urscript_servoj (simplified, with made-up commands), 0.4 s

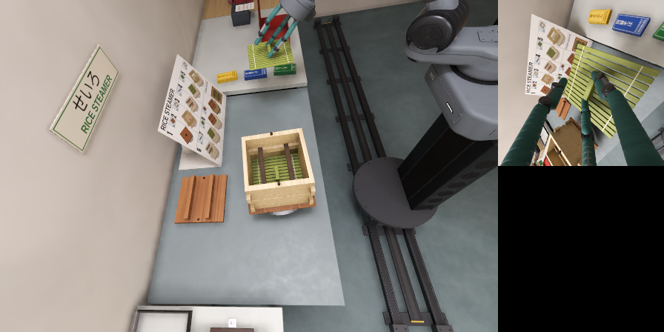R joints 16 23 22 115 61 35 97, 657 -234 305, 66 6 -75, -29 -90 -33, 58. Torso joints 788. Base. Camera 615 580 813, 15 -51 -85, -99 -3 -16
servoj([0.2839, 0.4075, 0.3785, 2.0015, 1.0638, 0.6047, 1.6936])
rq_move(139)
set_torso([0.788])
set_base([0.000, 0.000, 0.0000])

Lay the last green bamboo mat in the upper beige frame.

servoj([0.2887, 0.3995, 0.3671, 1.9839, 1.0247, 0.6174, 1.7394])
rq_move(158)
